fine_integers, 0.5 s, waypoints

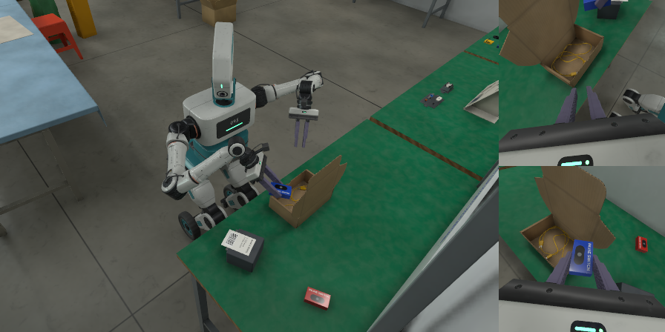R 560 -110 1007, 53 41 -74, 63 -78 2, 49. L 419 171 992, 38 -39 -84, -72 -70 0, 24. Base. Camera 1097 -789 2004, -51 48 -71, 66 75 4
55989,-10956,100734,-25814,-9231,-10064,4909,41942,17068,99193,25985,-10999,7660,2408,0,0,0

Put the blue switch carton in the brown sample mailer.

54275,3765,99359,-24088,-12009,-8824,4131,41947,17079,99191,25976,-10994,7665,2408,8,0,0
